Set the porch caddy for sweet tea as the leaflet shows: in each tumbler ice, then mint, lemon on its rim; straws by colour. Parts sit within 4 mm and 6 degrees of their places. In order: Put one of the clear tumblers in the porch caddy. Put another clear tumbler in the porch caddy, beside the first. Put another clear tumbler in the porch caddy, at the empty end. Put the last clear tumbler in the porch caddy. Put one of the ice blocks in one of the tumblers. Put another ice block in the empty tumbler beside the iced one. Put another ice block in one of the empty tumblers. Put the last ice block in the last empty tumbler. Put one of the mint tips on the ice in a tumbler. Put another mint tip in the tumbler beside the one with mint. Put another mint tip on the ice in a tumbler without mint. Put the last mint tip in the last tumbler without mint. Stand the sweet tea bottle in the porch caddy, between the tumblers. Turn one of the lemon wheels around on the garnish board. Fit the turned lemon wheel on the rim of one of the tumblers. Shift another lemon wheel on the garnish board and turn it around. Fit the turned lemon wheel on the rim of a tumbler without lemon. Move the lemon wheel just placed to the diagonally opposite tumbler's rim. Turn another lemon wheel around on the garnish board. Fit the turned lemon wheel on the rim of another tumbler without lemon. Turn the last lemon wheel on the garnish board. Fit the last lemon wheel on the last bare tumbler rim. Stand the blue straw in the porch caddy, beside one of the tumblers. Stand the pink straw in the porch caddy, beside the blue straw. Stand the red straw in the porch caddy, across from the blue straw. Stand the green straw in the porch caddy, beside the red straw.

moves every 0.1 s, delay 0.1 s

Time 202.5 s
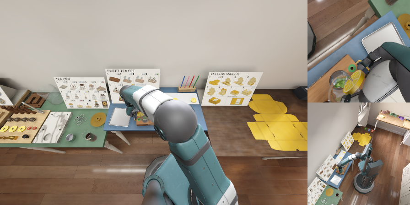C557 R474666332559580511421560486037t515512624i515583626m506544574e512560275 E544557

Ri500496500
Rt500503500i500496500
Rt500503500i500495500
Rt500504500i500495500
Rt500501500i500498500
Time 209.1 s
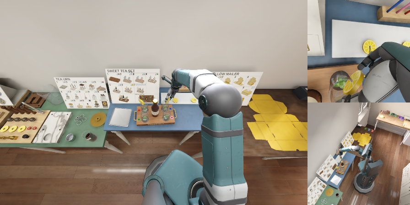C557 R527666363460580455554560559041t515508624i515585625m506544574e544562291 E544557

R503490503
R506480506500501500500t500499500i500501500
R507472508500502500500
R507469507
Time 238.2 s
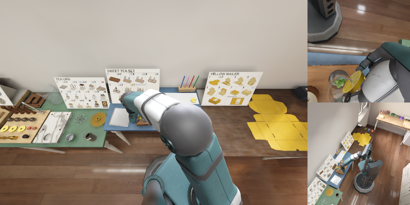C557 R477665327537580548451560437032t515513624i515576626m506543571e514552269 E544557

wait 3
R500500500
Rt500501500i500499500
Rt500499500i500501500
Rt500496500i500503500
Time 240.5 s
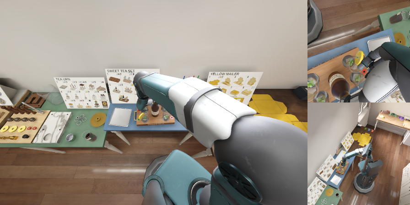C557 R497633331550580533422558477043t515507624i515586625m506543574e532539255 E544557

R555486524506539508500
R556493526506538508500
R557498527506538508500
R557503529507538509500
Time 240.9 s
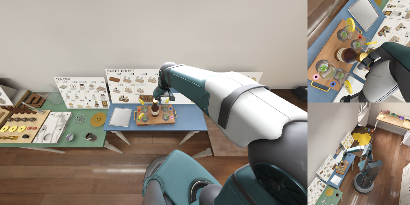C557 R520628340552585509417548529043t515507624i515586625m506543574e542536252 E544557

R558509530508538509500
R560516531508537509500
R560522532508537510500
R559527533509536510500
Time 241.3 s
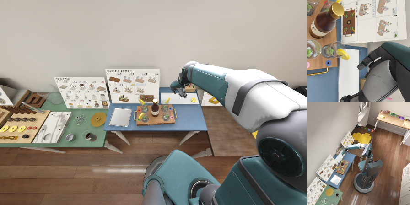C557 R543633352540591492441533574043t515507624i515586625m506543574e548537256 E544557

R558531533510534510500
R556536532510531509500
R554540531510529509500
R551543531510527509500
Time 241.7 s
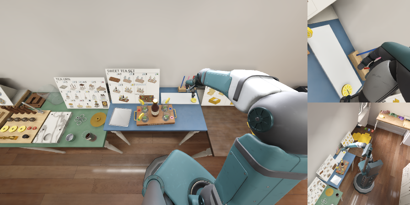C557 R565647365521597488481516597043t515507624i515586625m506543574e555542268 E544557

R548545530510525509500
R543550527510522508500
R537554524509519507500
R528557518507513505500
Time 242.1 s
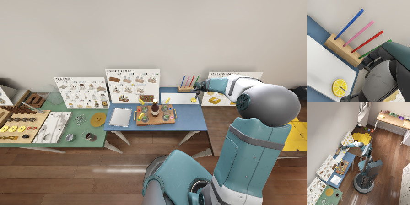C557 R585669379503600497519502598043t515507624i515586625m506543574e566558286 E544557

R518555511505508503500
R509545505503504501500
R504532501
R501517500501500500500
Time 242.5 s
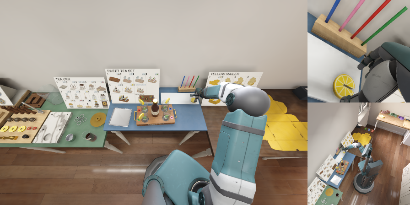C557 R590686382500600501526499596043t515507624i515586625m506543574e569569294 E544557

hold
hold
hold
R501505500
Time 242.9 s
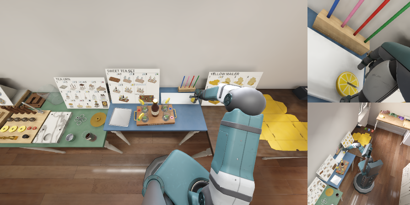C557 R590689382500600502527498596043t515507624i515586625m506543574e570571296 E544557

R501509500
R500510500
R500509500500500500500
R500506500
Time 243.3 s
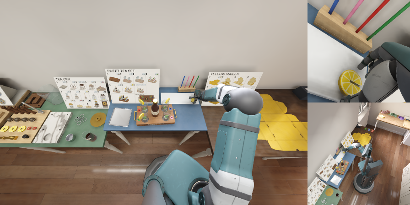C557 R590693382501600502527498596043t515507624i515586625m506543574e571574297 E544557

hold
hold
hold
Rt500505500i500493500
hold
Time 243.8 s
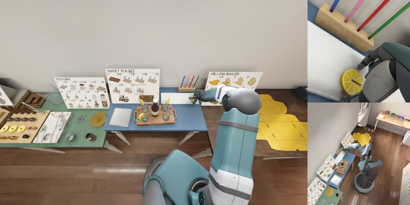C557 R590694382501600502527498596043t515507624i515586625m506543574e571574297 E544557

Rt500505500
Rt500504500i500495500
Ri500495500
Rt500504500
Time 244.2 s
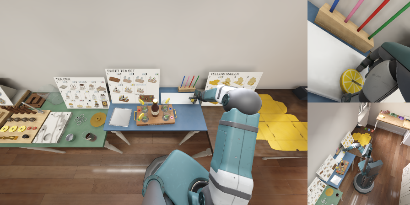C557 R590694382501600502527498596034t515512624i515578625m506543574e571574297 E544557

Rt500501500i500500501
Rt500502500i500499500m500500499
Rt500503500i500497500m500500498
Rm500500497
hold
hold
Rm500500499
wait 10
Rt500501500i500499500m500500501
Rt500496500i500504500m500500503
Rt500495500i500505500
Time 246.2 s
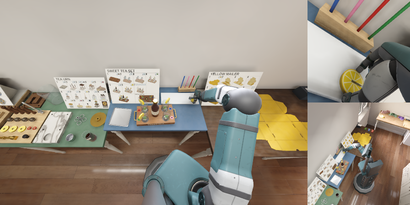C557 R590694382501600502527498596032t515513624i515577625m506543571e571574297 E544557

Rt501496500i499504500m500501503
Rt502498500i498502500m500501503
Rt503499500
Rt502501500i499499500m500500502
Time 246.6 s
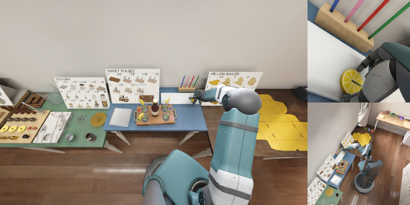C557 R590694382501600502527498596039t516509624i513582626m506544575e571574297 E544557

Rt501503500i500497500
Rt500506500i500494500m500500501
Rt500507500i501492500
Rt499506500m500501501
Rt497504500i502496500
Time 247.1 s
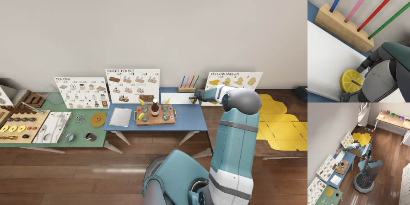C557 R590694382501600502527498596033t518512624i513577626m506544576e571574297 E544557

Rt494504500i504496500m500501501
Rt492504499i507496499
Rt490505499i509495499
Rt489507500i510494499m500500501
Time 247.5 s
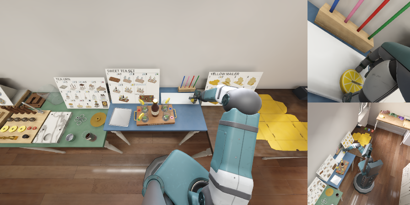C557 R590694382500600502527498596032t512513625i518576626m506545577e571574297 E544557

Rt490508500i510493499
Rt491509501i508492500
Rt494509500i505492500
Rt495503500i504498500
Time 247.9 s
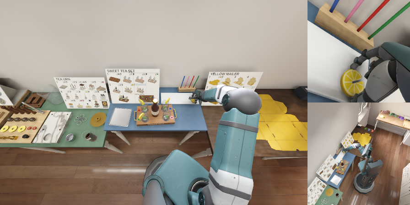C557 R590694382501600502527498596026t498518624i532572625m506545578e571574297 E544557

Rt496499499i504502500
Rt497497499i503504500
Rt504494500i498507500
Rt513491501i488509500
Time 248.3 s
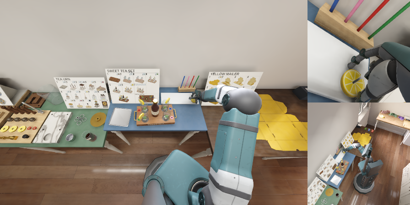C557 R590694382501600502527498596024t492519624i537571626m506545578e571574297 E544557

Rt521491501i479508500
Rt521493500i480505500
Rt514499500i488500500
Rt506504499i495495500
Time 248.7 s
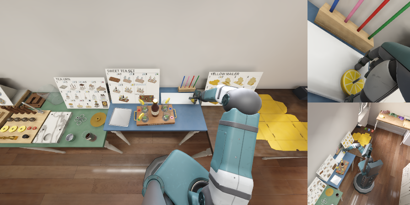C557 R590694382501600502527498596039t511510625i518581626m506545578e571574297 E544557

Rt502507500i500493500
Rt499506499i500493499
hold
Rt497504500i502497500
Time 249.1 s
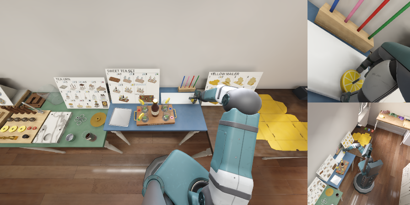C557 R590694382501600502527498596033t517512625i514576626m506545578e571574297 E544557

Rt495504500i504497500
Rt493505500i506496500
Rt492505500i507496500
Rt492506500i507495499
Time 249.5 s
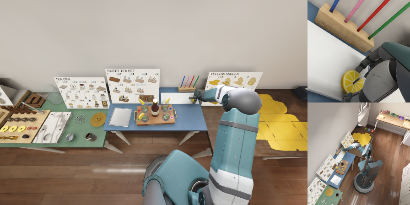C557 R590694382501600502527498596032t512513624i517576626m506545578e571574297 E544557

Rt493506500i507495499
Rt495506500i505495499
Rt496502500i504499500
Rt497499500i503502500
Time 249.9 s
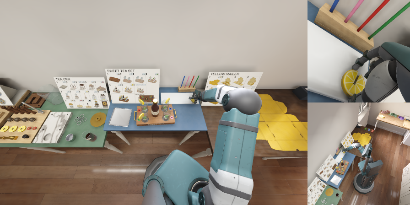C557 R590694382501600502527498596029t502516624i527574625m506545578e571574297 E544557

Rt497496500i503504500
Rt501496500i500504500
Rt507495500i494505500
Rt514495500i487505500
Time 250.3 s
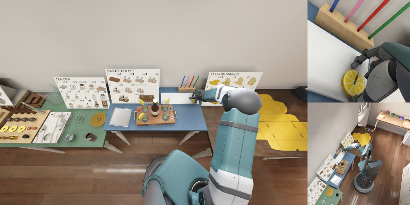C557 R590694382501600502527498596033t499513625i530577625m506545578e571574297 E544557

Rt516497500i484503500
Rt512500500i489500500
Rt506503500i495496500
Rt502506500i500493500
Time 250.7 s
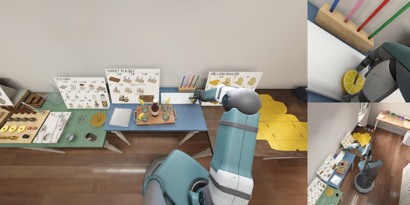C557 R590694382501600502527498596039t515509625i514582626m506545578e571574297 E544557

Rt501507500i501493500
Rt499505500
hold
Rt498503499
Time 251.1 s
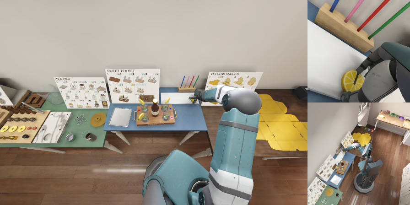C557 R590694382501600502527498596032t517513625i514575626m506545578e571574297 E544557

Rt498503499i501498499
Rt498503499
Rt497503500i502498500
Ri502498500
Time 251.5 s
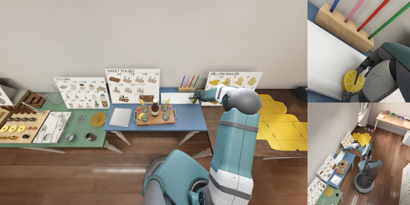C557 R590694382501600502527498596031t515514624i515575625m506545578e571574297 E544557

Rt498503500i503498500
hold
Rt499497500i501503500
Rt499494500i500506500
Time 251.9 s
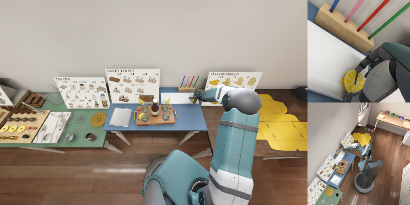C557 R590694382501600502527498596031t512514624i518575625m506545578e571574297 E544557

Rt500494500
Rt501496500i498504500
Rt504498500i497502500
Rt505499500i495501500
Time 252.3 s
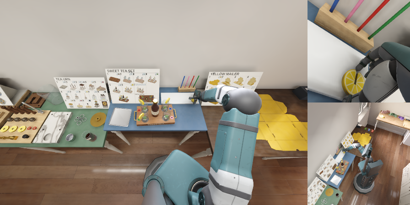C557 R590694382501600502527498596039t512509624i517581625m506545578e571574297 E544557

Rt505501500i497499500
Rt503503500i499497500
Rt501505500i500494500
Rt500507500i501493500
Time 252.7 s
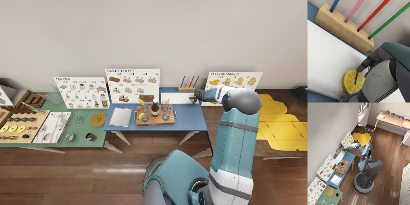C557 R590694382501600502527498596039t518509624i513581625m506545578e571574297 E544557

Rt499506500i501494500
hold
Ri500497500
Rt499503500
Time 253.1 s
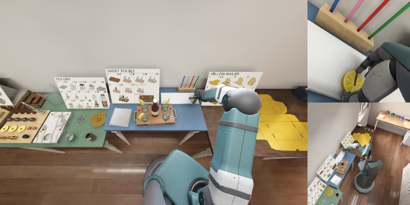C557 R590694382501600502527498596032t517513625i514576626m506545578e571574297 E544557

hold
Rt498503500
hold
hold
Ri501497500
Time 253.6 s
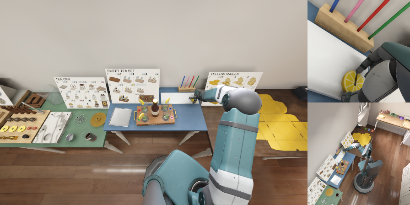C557 R590694382501600502527498596032t516513625i514576626m506545578e571574297 E544557

Rt500503500
Rt500499500i500501500
Rt500496500i499504500
Rt500495500i499505500
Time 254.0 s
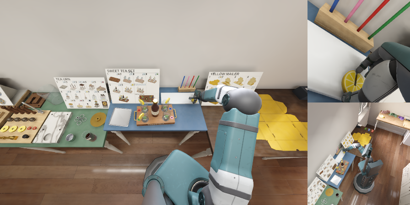C557 R590694382501600502527498596033t515513625i515577626m506545578e571574297 E544557

Ri500504500
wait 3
Rt500501500m500500499
Ri501502500m500499497
Rm500499496
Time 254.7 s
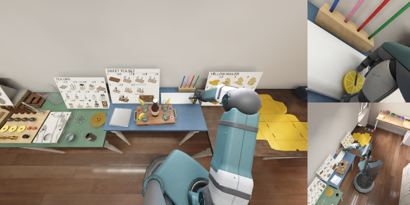C557 R590694382501600502527498596040t515509625i514582626m506545578e571574297 E544557

R500499499t500498500i501504500
R500490499
R500479500
R501474500501502501500
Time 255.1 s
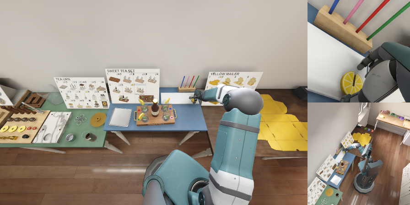C557 R590691382501600502527498596042t515508625i515586626m506544574e570573296 E544557

R501476499501505503500
R503486498503510507500
R505498497505515510500
R506509496506519513500
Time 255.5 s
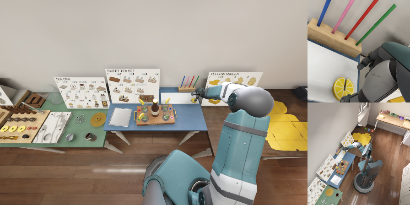C557 R591683381492599507540497592042t515508625i515586626m506544574e570567293 E544557

R506515496507521514500
R506515495506518512500
R505512496505513509500
R503506498503507505500
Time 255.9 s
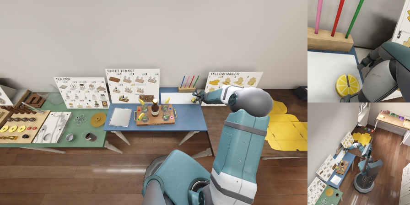C557 R593688380479596518561498579042t515507625i515586626m506544574e572570294 E544557

hold
hold
R499505501
R498509501
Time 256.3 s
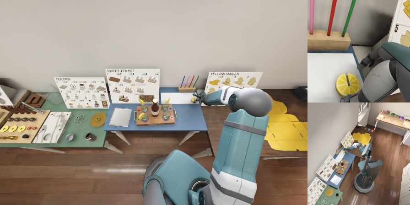C557 R593689380477595521564499577042t515507625i515586626m506544574e573571294 E544557

R497511502
R498509502t500504500i500498500
R499506501
Ri500497500
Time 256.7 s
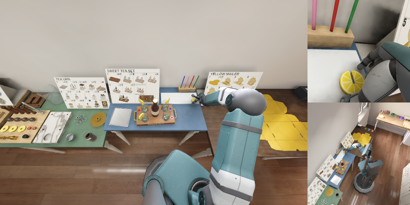C557 R592694381477595521564499577041t515509625i515585626m506544574e573574296 E544557

Rt500504500
R500501500i500497500
Ri500497500
hold
Ri499496500
hold
Rt500499500i500496500
Ri500495500
Ri500494500
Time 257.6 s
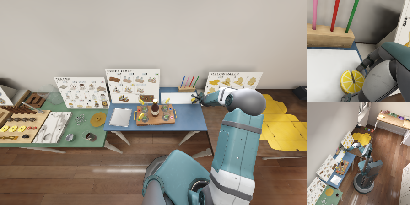C557 R592694381477595521564499577037t515510625i515580626m506544574e573574296 E544557

Ri500494500
Ri500493500
Ri500492500
Ri500492499
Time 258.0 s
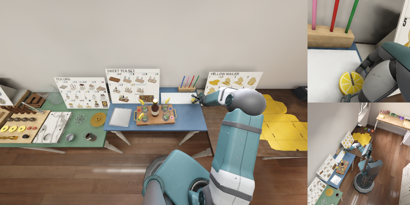C557 R592694381477595521564498577035t515509625i515574626m506544574e573574296 E544557

Ri500495499
Rt500503500m500500499
R499500500m500500498
R499493500
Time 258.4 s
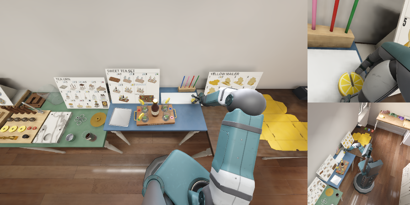C557 R592694381477595521564499577035t515508625i515572626m507544573e573574296 E544557

R499484499m500500498
R498472498498500501500
R495464496496500502500
R487461492491500504500
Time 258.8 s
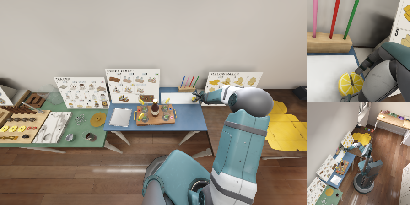C557 R591685380476595519564501577035t515508625i515572626m507544571e572569294 E544557

R480463488485500506500
R476467485482500507500
R474471484480500508500
R473474483479500507500
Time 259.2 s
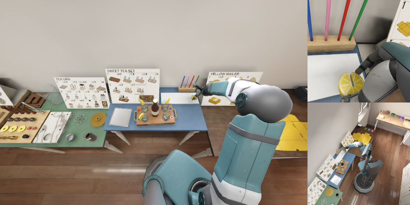C557 R583671374467595500563522575035t515508625i515572626m507544571e567559286 E544557

R472476482478501507500
R470478482477501506500
R469480481477500506500
R468483480475500505500
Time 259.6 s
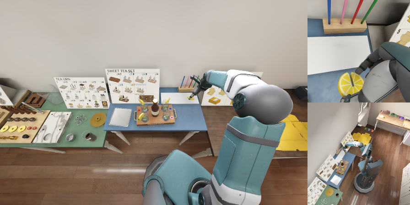C557 R570660365458586472560550563035t515508625i515572626m507544571e563556285 E544557

R466487479474500504500
R465491478472500503500
R463494476470499502500
R460499475469498500500
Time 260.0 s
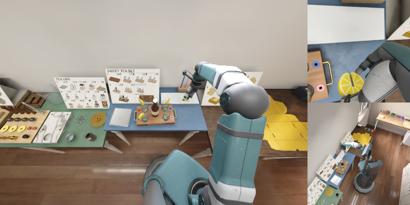C557 R555654355454568443557572539035t515508625i515572626m507544571e558560289 E544557

R459504473467497499500
R460510473467497497500
R463513474470496495500
R471513479476496496500
